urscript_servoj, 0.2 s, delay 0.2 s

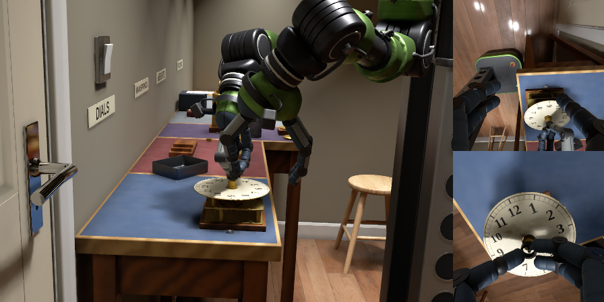R joints -56 14 76 11 -51 164, 369 242 86, -2 2 -100, -38 -93 -1, 8, tips 0 -13 129, 12 12 130, -12 13 131. L joints 54 -11 113 43 -93 125, 328 405 142, -1 -24 -97, 98 -19 3, 74, tips 0 46 146, 12 -45 147, -12 -46 146. Torso joints 816. Base. Camera 417 1187 349, -4 -97 -23, -100 3 3
servoj([-0.9753, 0.2515, 1.3279, 0.1999, -0.8904, 2.8692]) # right
rq_move(238) # right
set_thumb([0.000, -0.013, 0.129]) # right
set_index([0.012, 0.012, 0.130]) # right
set_middle([-0.012, 0.013, 0.131]) # right
servoj([0.9483, -0.1910, 1.9728, 0.7553, -1.6145, 2.1839]) # left
rq_move(105) # left
set_thumb([0.000, 0.046, 0.146]) # left
set_index([0.012, -0.045, 0.147]) # left
set_middle([-0.012, -0.046, 0.146]) # left
set_torso([0.816])
set_base([0.000, 0.000, 0.0000])

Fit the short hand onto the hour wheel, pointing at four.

servoj([-0.9703, 0.2524, 1.2992, 0.2167, -0.8615, 2.8543]) # right
rq_move(255) # right
set_thumb([0.000, -0.009, 0.127]) # right
set_index([0.012, 0.010, 0.129]) # right
set_middle([-0.012, 0.010, 0.129]) # right
rq_move(106) # left
set_index([0.012, -0.044, 0.147]) # left
set_middle([-0.012, -0.045, 0.146]) # left
set_base([0.000, 0.000, 0.0001])
